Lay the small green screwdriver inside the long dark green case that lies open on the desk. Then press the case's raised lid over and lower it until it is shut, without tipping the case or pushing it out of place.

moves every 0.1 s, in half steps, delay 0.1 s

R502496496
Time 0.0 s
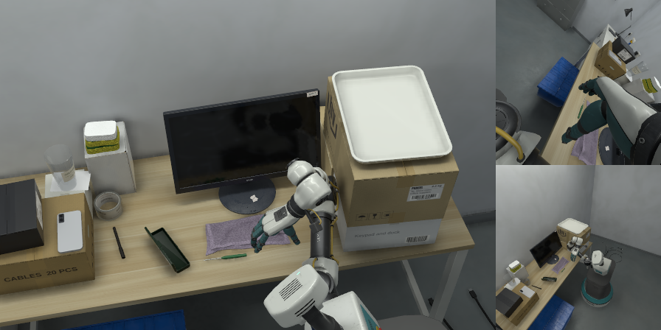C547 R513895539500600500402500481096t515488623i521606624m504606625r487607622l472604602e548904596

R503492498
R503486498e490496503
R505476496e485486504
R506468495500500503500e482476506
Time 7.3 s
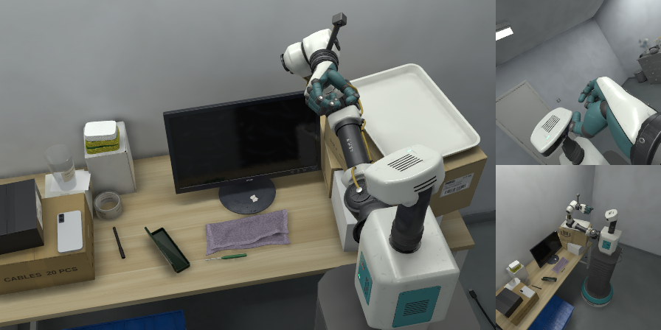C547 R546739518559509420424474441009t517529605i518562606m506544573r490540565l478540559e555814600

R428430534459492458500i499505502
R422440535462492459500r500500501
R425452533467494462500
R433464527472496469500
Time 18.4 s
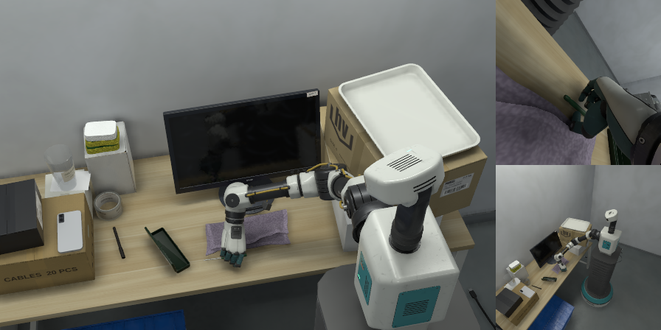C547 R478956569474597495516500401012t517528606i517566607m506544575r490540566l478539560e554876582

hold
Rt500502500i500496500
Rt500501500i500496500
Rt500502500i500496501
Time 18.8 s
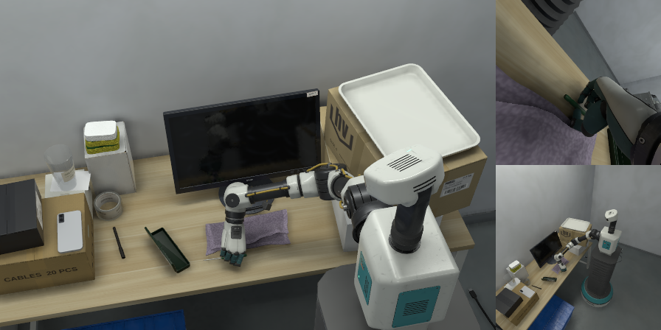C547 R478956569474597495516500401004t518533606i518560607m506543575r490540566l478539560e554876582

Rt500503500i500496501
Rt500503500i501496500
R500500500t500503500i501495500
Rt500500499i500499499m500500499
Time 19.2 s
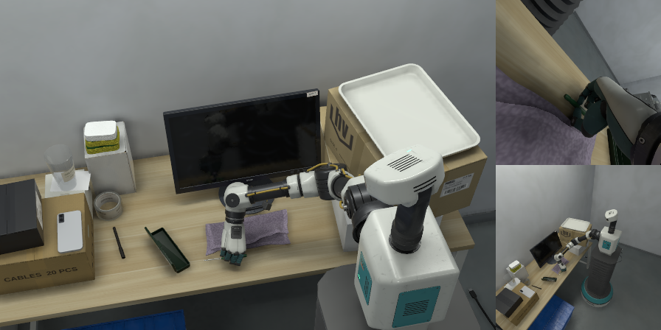C547 R478955569474597495516500401000t518535607i519557608m506543575r490540566l478539560e554876582

Rt500502498i500497498m500500497r500500497l501501498
hold
Rt501504499i501496499m500500497r500500497l501501497
R500498497m500500497r500500497l501500497
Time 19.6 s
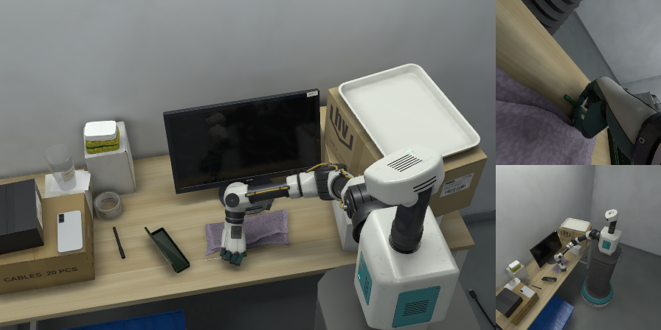C547 R478956569474597495516500401000t517535606i519556607m506544572r490540564l479539558e554876582

Rm500500497r500500497
Rm500500497r500500497l500500498
Rm500500497r500500497l500500498
hold
R502496499m500500497r500501498l500501498
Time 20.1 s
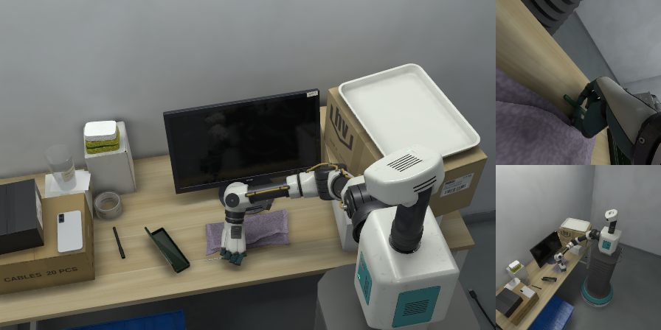C547 R478956569474597495516500401000t518535606i519555608m506544567r490540560l479540554e554876582

R502488499
R499474498500502500500
R493458498498506501500m500501499r500502499
R489440498497510500500t500502499i500497499m500501501r500501500l500500501
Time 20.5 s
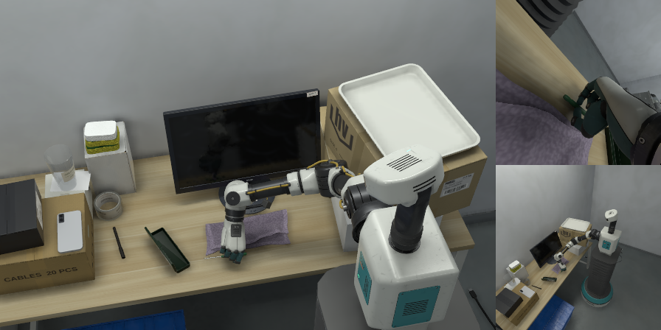C547 R477952569474597496515500401000t518535607i519556608m506544565r490541558l478541552e555874583

R483424500494514499500m500500502r500501501
R468422501489524498500r500500502l500500502
R450438502482538499500m500500502
R438462504476550498500
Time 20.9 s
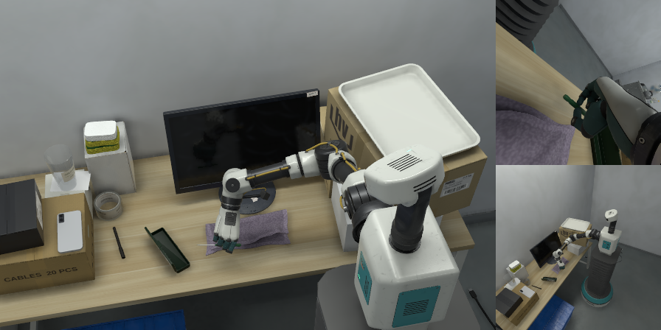C547 R472938570475597494501494400000t518535607i519555608m506544566r490542559l478541554e554863591

R432486506473556497500
R428500506473558497500
R426508505476558498500
R422510505476560498500t500503499i501497498
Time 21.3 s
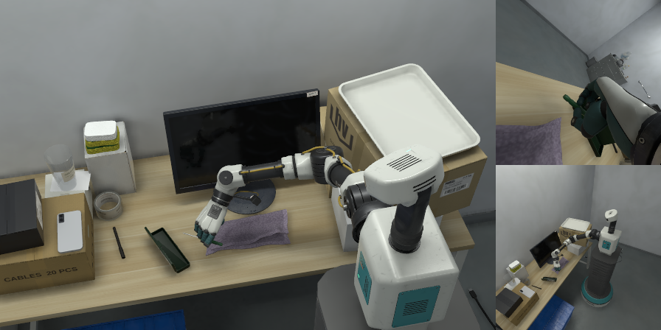C547 R458936571473595486462476410000t518535607i519555608m506544567r490542560l478541554e551866589

R420510507476558498500t500504498i501496497
R425508506477554499500m500500499l501500499
R434508504482546499500t500505498i500495497m500500498r500500499
R451506501487534500500r499500498l500500498
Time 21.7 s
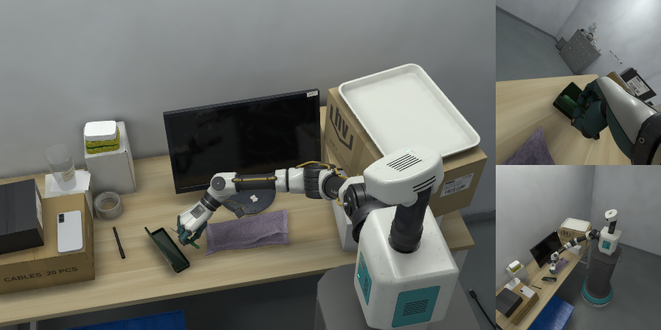C547 R441939572469593481431464438000t518535606i519555608m506544567r490542560l479541554e545874581

R470502500493522500500i501495498m500500498
R486500501496512501500t501504499i501496498
R494498499498506501500t501503499i501497498m500500501
R499496498500504500500t500503499r500500501l501500501
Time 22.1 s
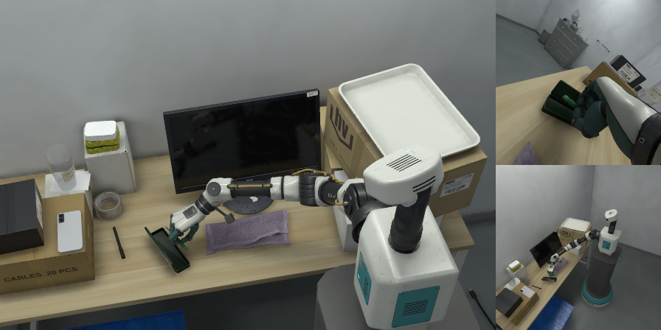C547 R435940573466592480422461450000t518535607i519555608m507544565r490542558l478541552e542878576

R500498497m500500502r500500502l501500502
Rm500500502
hold
hold
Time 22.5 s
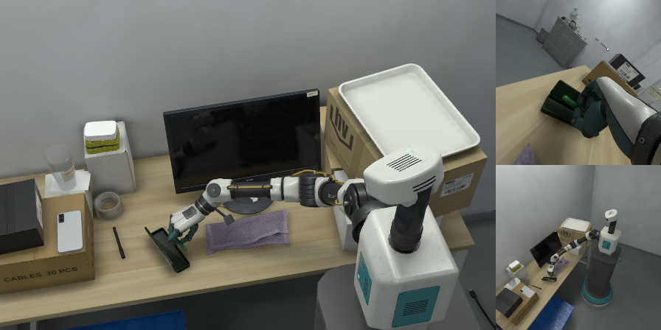C547 R435940573466592481422461451000t517535607i519555608m507544567r490542560l479541554e541878576

R500502497
R496512495
R492524493
R491530492
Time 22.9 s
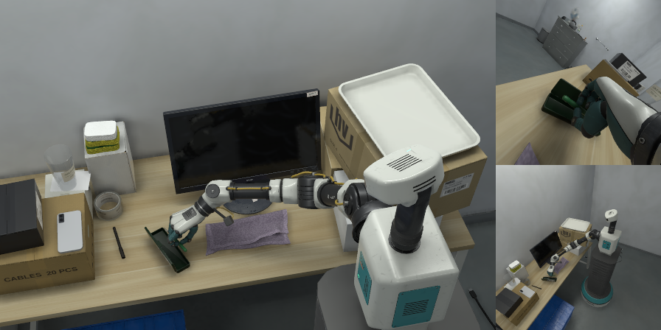C547 R434942573466592481422461451000t517535607i519555608m507544568r490542560l479541554e540879575

R491528492
R494522492
R495516494
R498510494
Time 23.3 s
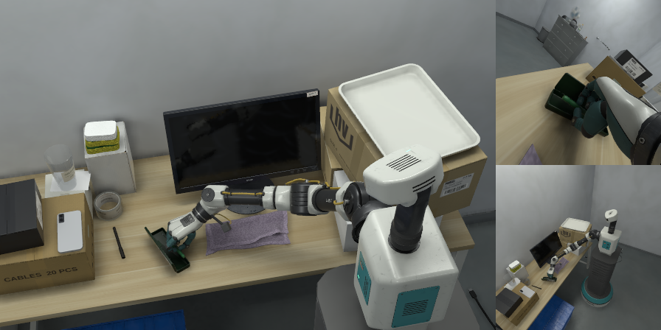C547 R432949571466592481422461451000t517535607i519555608m507544568r490542560l479541554e535881569

hold
R502498496
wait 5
R503494500
hold
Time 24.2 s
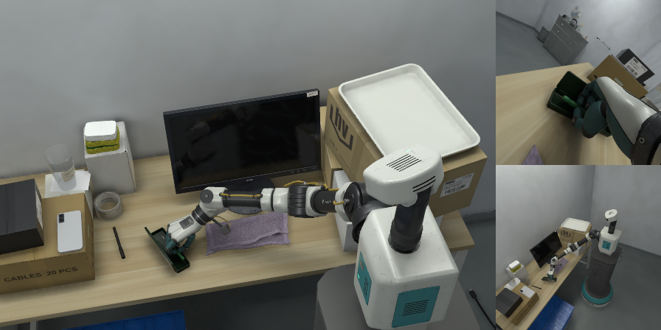C547 R432950571466592481422461451000t517535607i519555608m507544568r490542560l479541554e533881568

hold
hold
R504496499t500501499i500498499
R506494501t501500500i500499500
R507492500t500498500i500502500
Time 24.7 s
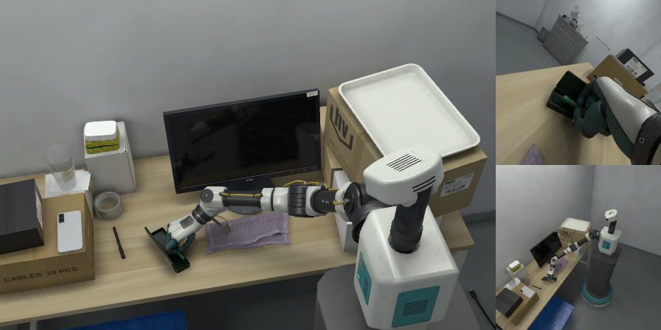C547 R432950571466592481422461451000t517535607i519555608m507544568r490542560l479541554e533881568

R507490500t500496501i500505500
R508484501t500495500
R508478504t500498500i499505500m500499503r500500502l500500502
R509470506m500499505l500498503
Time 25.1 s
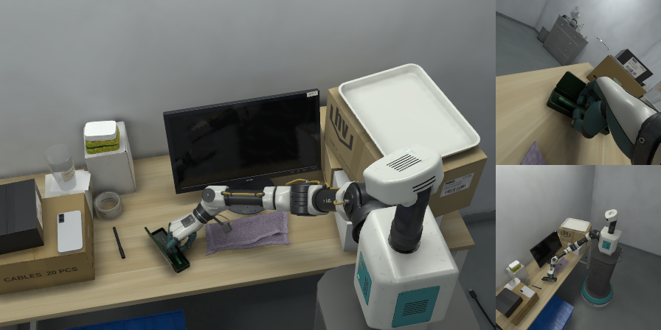C547 R433949572466592481422461451005t518531607i519559608m507544568r490542560l479541554e535881570

R511464504t500501499r500500503
R511456504m500500503l501499503
R512456503m500500502r500500502
R510466503r500500502
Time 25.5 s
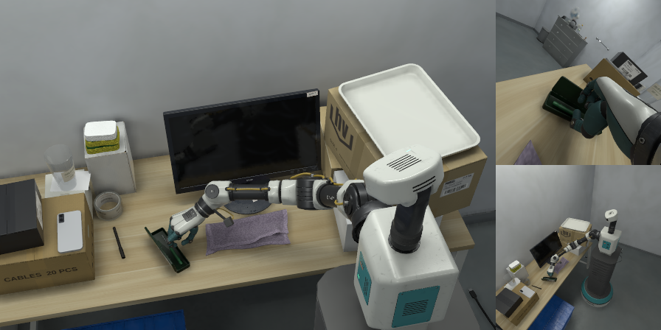C547 R435942573466592481422461451006t518531606i518562608m507543573r490542563l478539558e540879575

R507480500l500500501
R504488499r500499501
R504490499r500499501
R502492499
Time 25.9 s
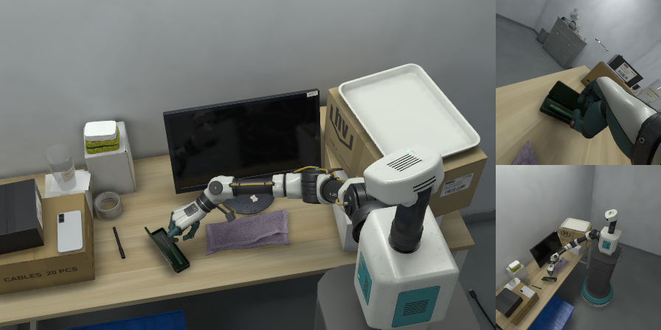C547 R436938574466592481422461451006t518531606i518562608m507543574r490541565l479539559e543877578

Rr500499501
hold
hold
hold
R499494498503500498500t500494500i499506499
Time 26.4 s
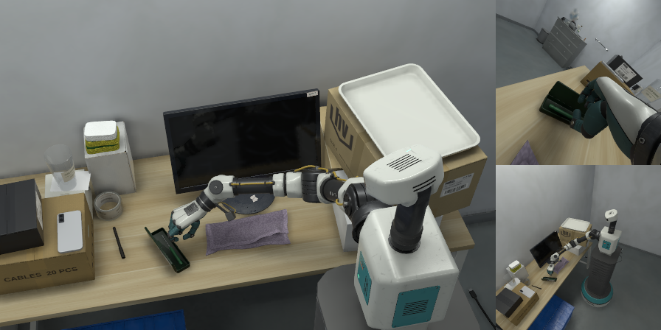C547 R436937574466592481422461451006t518531606i518562608m507543574r490540566l478539559e543876578

R496490498508500497500t498484503i497517501
R490486497514498492500t497481511i497525514
R486482498519498489500t498480516i498521516
R479478498524498485500
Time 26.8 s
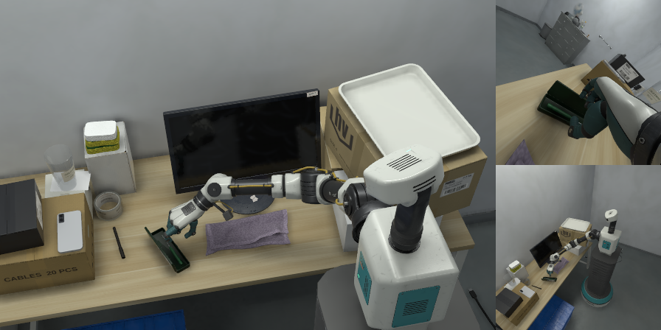C547 R435936574470595487421468448033t516515613i515583618m507543574r490540566l478539559e543877578

R479476498526500485500
R479476498526500485500
R480480500525500487500
R483484500523498488500t500499500
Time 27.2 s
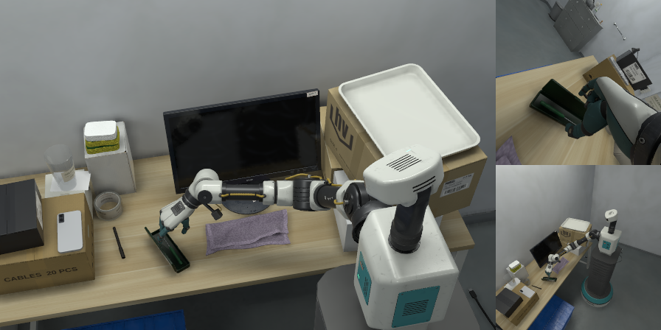C547 R430932575481598504419486444046t515506623i515590624m507543574r490540566l478539559e537879573

R487490500520498487500
R492502499514500492500
R496514501508500497500
R501520502504500499500
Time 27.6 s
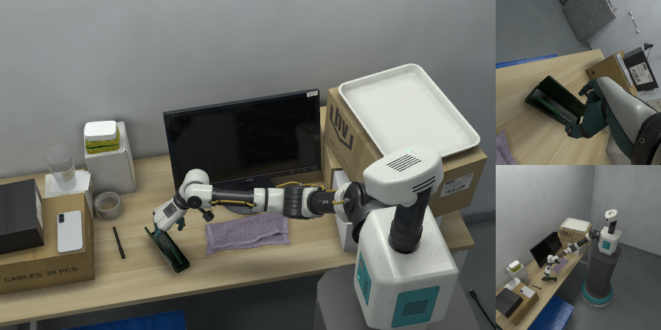C547 R428933576488598516418499442047t515505623i515590624m507543574r490540566l478539559e529881565

R503516500
R506516498
R506514498
R504508499
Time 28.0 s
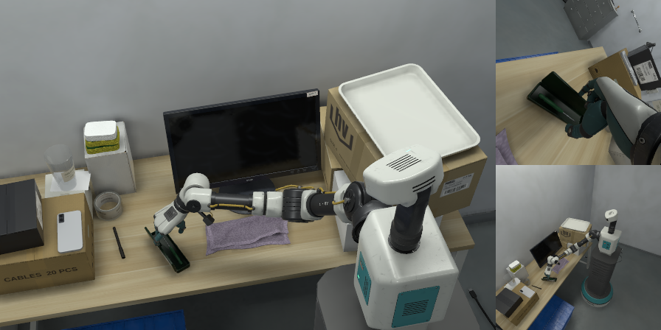C547 R428936576487598517419500442047t515505623i515590624m507543574r490540566l478539559e529882564

hold
R506504501500500497500i501497500
hold
hold
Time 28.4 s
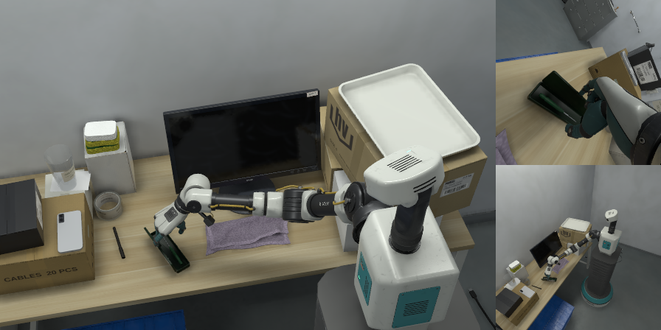C547 R428936576487598517419499442047t515505623i514591623m507543574r490540566l478539559e529882564

Ri502496501
hold
hold
R504506499
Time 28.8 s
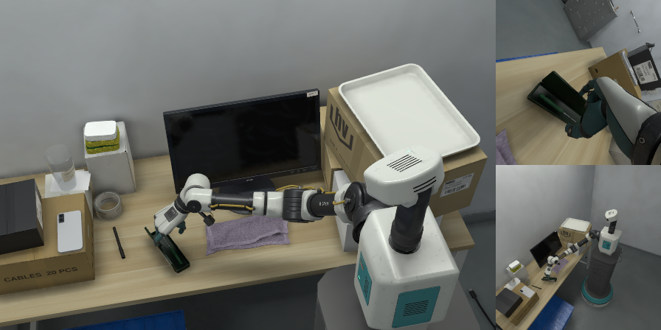C547 R428936576487598517419499442047t515505623i515590624m507543574r490540566l478539559e529882564

R506508501
R508508501i501496501
R511504504
R515502506
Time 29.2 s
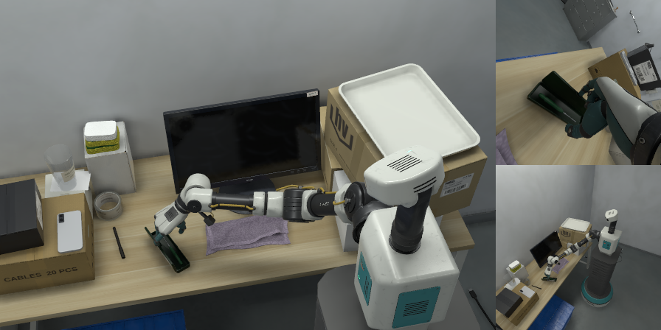C547 R428936577487598516419499442047t515505623i515591624m507543574r490540566l478539559e530882564

R519500509
R521498512i502495501
R524500512
R525504514i501496501
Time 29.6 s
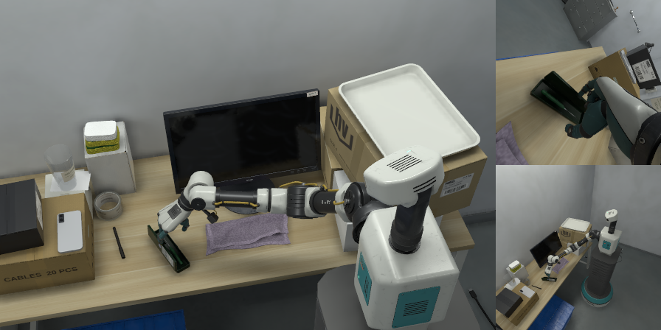C547 R431935579487598517419499442046t515505623i515588624m507543574r490540566l478539559e532881567

R524506512
R524508512i500501500
R521510512
R521512512i500503499
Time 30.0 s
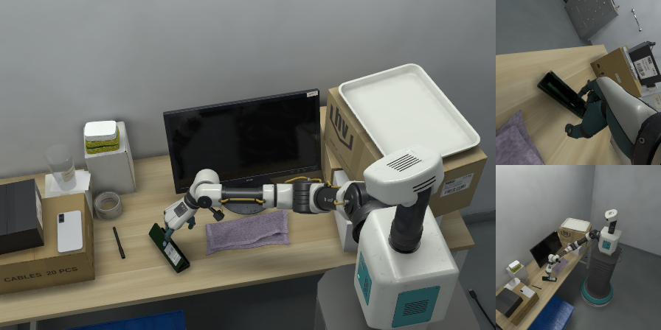C547 R436937582488598517419500442044t515505623i516585625m507543574r490540566l478539559e537881571

R520514510i500504499
R520518510
R516518508
R511516504i499501500
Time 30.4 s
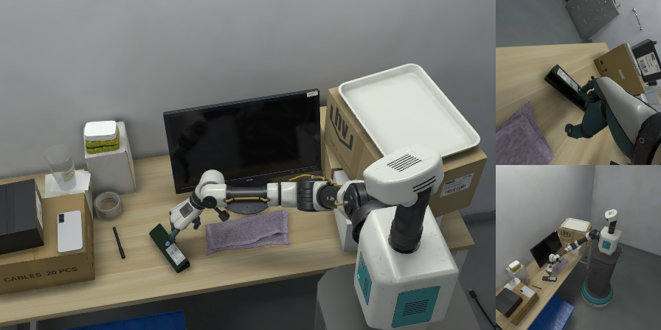C547 R439941584488598517419500442046t515505623i516589624m507543574r490540566l478539559e540880573

R506510501i499500500
R504504499
R502500499
R502498499
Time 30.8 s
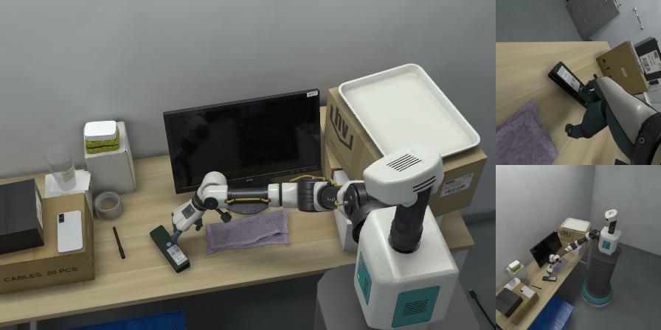C547 R440944585488598517418500442047t515505623i515590624m507543574r490540566l478539559e540881573

hold
hold
R502490499
R500484497
R498486494
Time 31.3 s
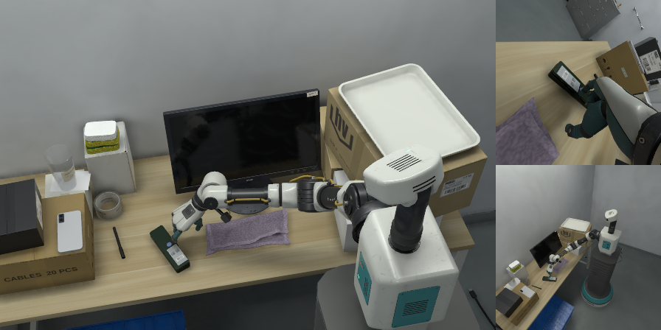C547 R440944585488598517418500442047t515505623i515589624m507543574r490540566l478539559e540881573

R494494492
R491502492
R494508492
R499510496
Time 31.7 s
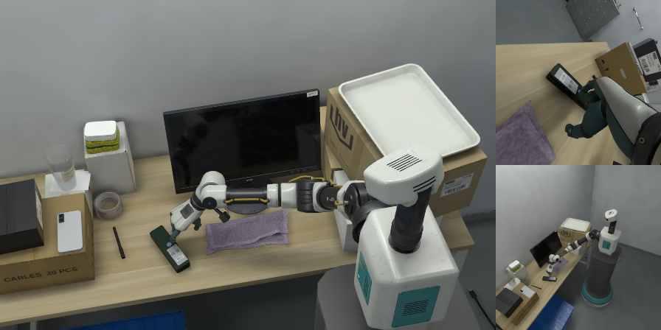C547 R439943584488598517419500442047t515505623i515589624m507543574r490540566l478539559e539881572

R502510499
R503514500
R503516498
R504520499
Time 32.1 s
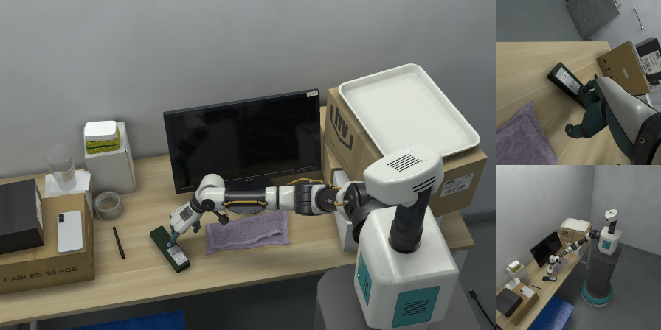C547 R438945584488598517419500442046t515505623i515589624m507543574r490540566l478539559e538882570

R504526499
R503526500i502501501
R504528502
Ri502503501
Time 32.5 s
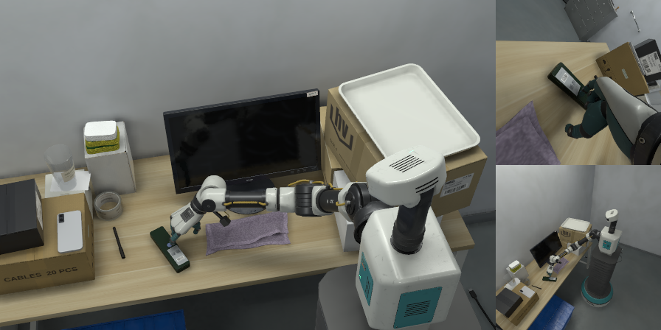C547 R438946584485598516419497442046t515505623i514588623m507543574r490540566l478539559e538882570

hold
Ri503503501
Ri503504502
hold
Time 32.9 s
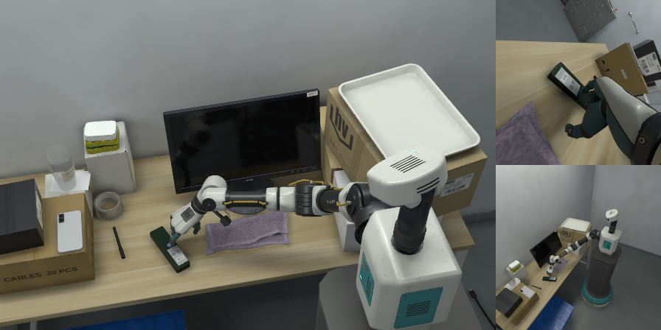C547 R438946584484598515419496442046t515505623i514587623m507543574r490540566l478539559e537882570

R506522501
R506514498i503505501
R506494498i503505501
R504468499
R508436501i502503500
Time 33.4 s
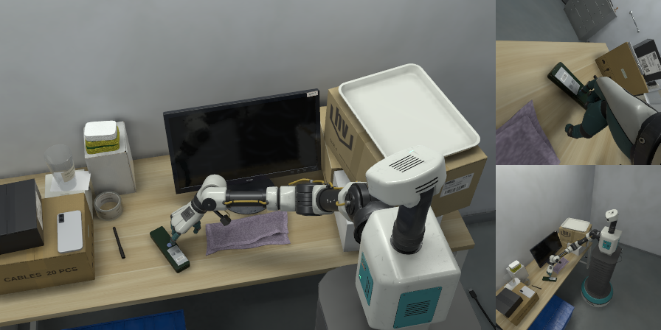C547 R439946584486598516419497442047t515505623i516590625m507543574r490540566l478539559e538882571

R515410506i499498499
R523410511i498497499
R524418512i498497499
R520436510
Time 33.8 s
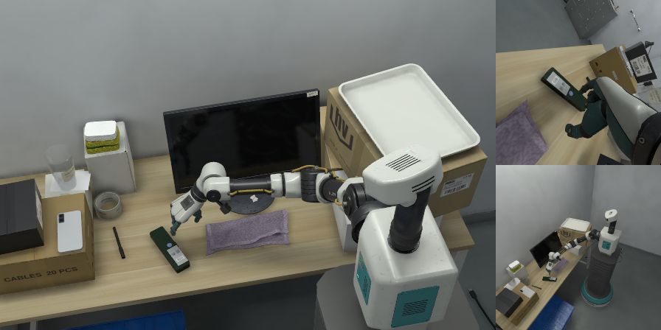C547 R441931586488598517418500442047t515505623i516591624m507543574r490540566l478539559e544875580

R512456506
R506474501
hold
hold
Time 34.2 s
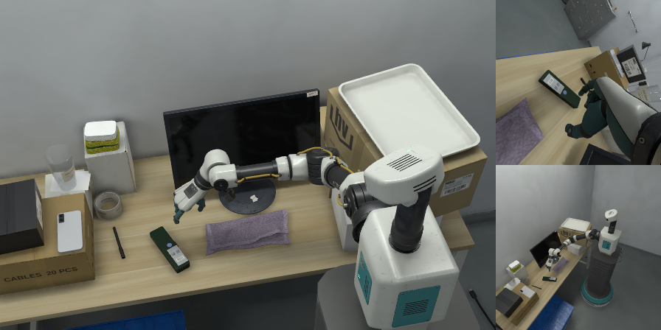C547 R444922588488598517418500442046t515505623i515589624m507543574r490540566l478539559e547865588

hold
hold
hold
R502498499
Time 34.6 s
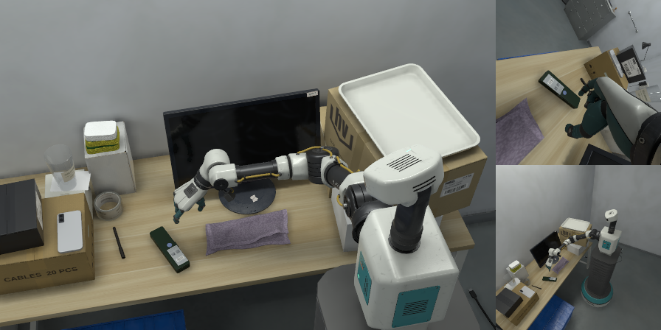C547 R444922588488598517418500442047t515505623i515589624m507543574r490540566l478539559e547865588

hold
hold
hold
hold
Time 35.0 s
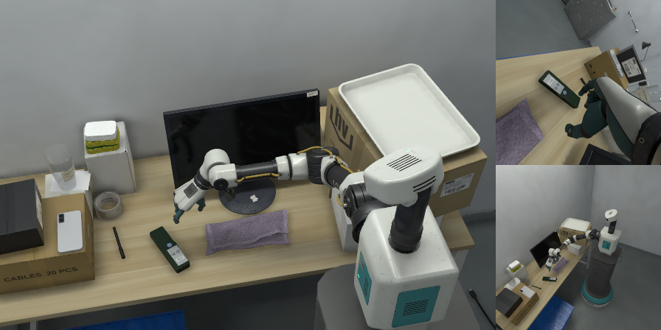C547 R444922588488598517418500442047t515505623i515589624m507543574r490540566l478539559e547865588

done
